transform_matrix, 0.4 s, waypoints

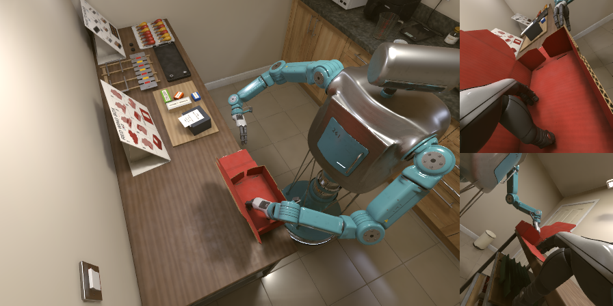R 362 -367 875, 25 59 -77, 29 71 64, 96, tips 15 -12 123, 21 106 124, 4 107 125. L 507 21 897, 1 -1 -100, -44 90 -1, 71, tips 15 -4 124, 21 -89 125, 4 -90 125. Base. Camera 790 285 1897, -26 -49 -83, -88 48 -1
right matrix: -0.926 0.287 0.245 0.362 0.378 0.711 0.593 -0.367 -0.004 0.642 -0.767 0.875; gripper: 0.096; thumb: 0.015 -0.012 0.123; index: 0.021 0.106 0.124; middle: 0.004 0.107 0.125
left matrix: -0.899 -0.438 0.006 0.507 -0.438 0.899 -0.006 0.021 -0.002 -0.008 -1.000 0.897; gripper: 0.071; thumb: 0.015 -0.004 0.124; index: 0.021 -0.089 0.125; middle: 0.004 -0.090 0.125
base: 0.000 0.000 0.000

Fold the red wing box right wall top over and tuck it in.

right matrix: -0.926 0.288 0.245 0.363 0.378 0.711 0.593 -0.367 -0.003 0.642 -0.767 0.840; middle: 0.004 0.106 0.125
left matrix: -0.901 -0.435 -0.003 0.506 -0.435 0.901 -0.004 0.022 0.005 -0.003 -1.000 0.885; gripper: 0.056; thumb: 0.014 -0.011 0.125; middle: 0.004 -0.090 0.126
